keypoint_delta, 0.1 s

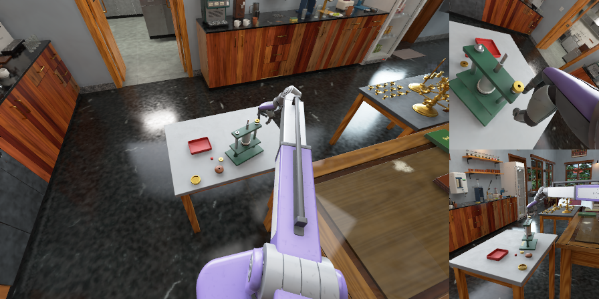R 215 682 812, 0 100 0, -76 0 66, 20, tips 15 20 122, 15 72 123, 6 36 87, -9 31 78, -18 32 70. Base. Head -12 49. Camera 920, 0 76 66, 100 0 0

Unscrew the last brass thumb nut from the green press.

R471500502503501497496501502i500503500m500499500r500499499l500500500 B500500500
